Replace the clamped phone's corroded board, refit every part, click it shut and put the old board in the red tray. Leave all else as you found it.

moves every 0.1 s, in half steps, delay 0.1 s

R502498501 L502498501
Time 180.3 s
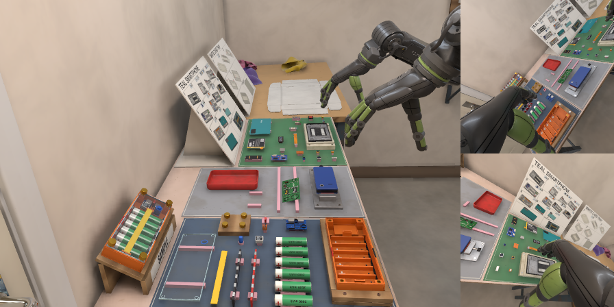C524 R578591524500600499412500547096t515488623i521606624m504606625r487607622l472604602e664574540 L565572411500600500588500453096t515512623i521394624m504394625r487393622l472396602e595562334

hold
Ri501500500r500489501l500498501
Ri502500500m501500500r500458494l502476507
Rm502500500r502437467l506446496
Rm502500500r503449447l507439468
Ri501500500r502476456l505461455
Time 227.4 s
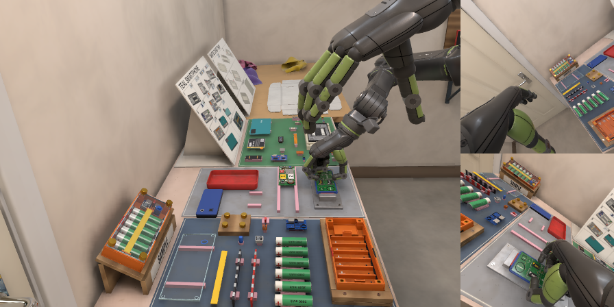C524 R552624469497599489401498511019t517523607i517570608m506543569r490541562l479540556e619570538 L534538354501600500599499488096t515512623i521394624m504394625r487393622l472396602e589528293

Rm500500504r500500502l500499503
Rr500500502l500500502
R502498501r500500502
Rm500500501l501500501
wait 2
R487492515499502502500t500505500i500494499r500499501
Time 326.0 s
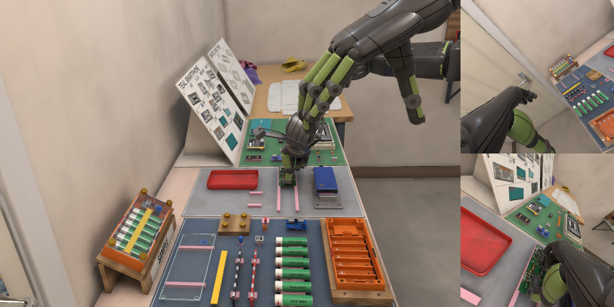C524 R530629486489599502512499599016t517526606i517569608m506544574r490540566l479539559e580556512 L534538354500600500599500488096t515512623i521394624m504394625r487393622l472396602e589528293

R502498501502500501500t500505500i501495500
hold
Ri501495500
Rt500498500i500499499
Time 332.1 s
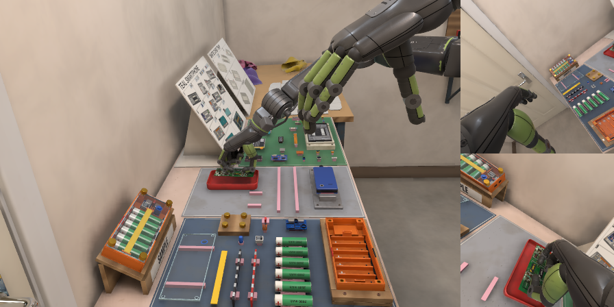C524 R496623487495599490401497517012t518528606i517565607m506544568r490541561l478540555e588550520 L534538354500600500599500488096t515512623i521394624m504394625r487393622l472396602e589528293

hold
R502498501500500500500
R502498501
hold
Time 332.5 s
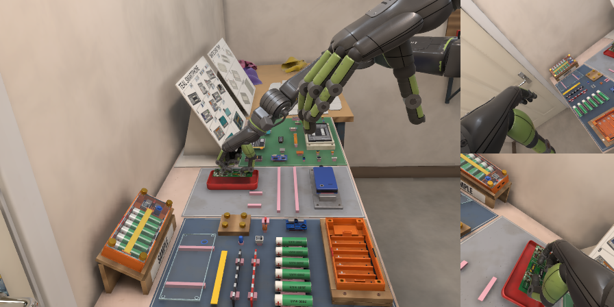C524 R495623487495599490401496513012t518528606i517565607m506544568r490541561l478540555e587551520 L534538354500600500599500488096t515512623i521394624m504394625r487393622l472396602e589528293

hold
hold
R503510497502500501500
R502522494
R499524496501498498500
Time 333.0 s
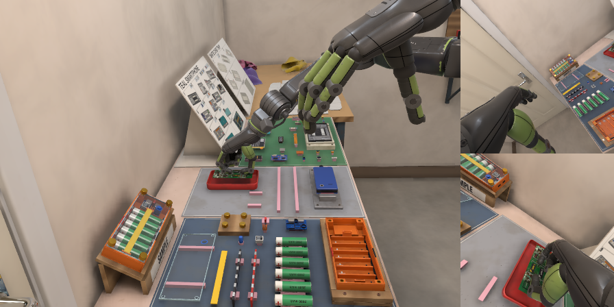C524 R495626487495599490401496513012t518528606i517565607m506544568r490541561l478540555e587552520 L534538354500600500599500488096t515512623i521394624m504394625r487393622l472396602e589528293

R501518498
R503516499
R502514501
R502508501
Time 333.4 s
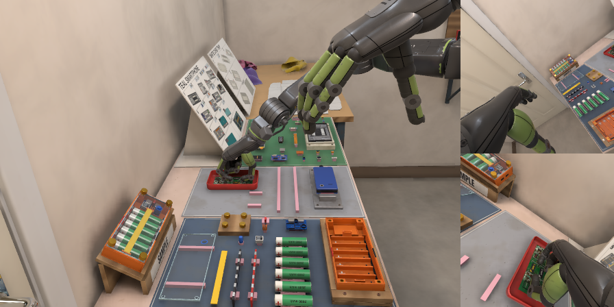C524 R495630486496599490401497513012t518528606i517565607m506544568r490541561l478540555e586554519 L534538354501600500599499488096t515512623i521394624m504394625r487393622l472396602e589528293

Rt499501499i501497499
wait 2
Rt499500500i500498500
Rt500500501i499500500
Rt500498500i500502500
Rt500497500i500503500
hold
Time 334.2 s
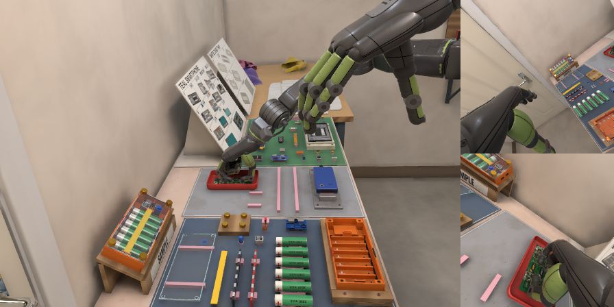C524 R495630486495599490401497513012t517528606i518566607m506544568r490541561l478540555e586554518 L534538354500600500599500488096t515512623i521394624m504394625r487393622l472396602e589528293

hold
R504498501
R504492501t500498501
R502490501i499501500
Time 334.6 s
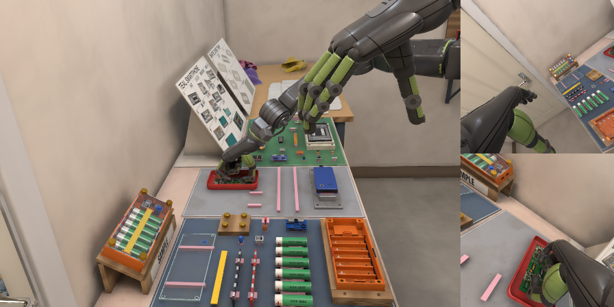C524 R495630486496599490401497513015t518526606i517568607m506544568r490541561l478540555e586554518 L534538354501600500599499488096t515512623i521394624m504394625r487393622l472396602e589528293

Rm500500502r500500501l500500501
Rm500500504r500500502l500499502
Rm500500505r500499503l501499503
R502496501t499500500r500499503l501499503
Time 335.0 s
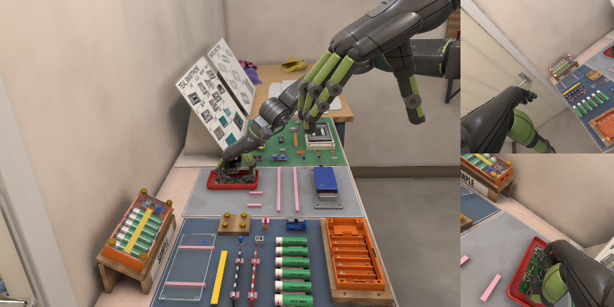C524 R495629486496599490401497513017t518524606i517569607m506543572r490541563l478540557e586554519 L534538354500600500599500488096t515512623i521394624m504394625r487393622l472396602e589528293

R502486501t498489503i498512504m500500502r500500502
R502466501t498485511i498520516r500500502e502476501
R504450499t499482516i499515515m500500501l500500501
R508440501t499489513
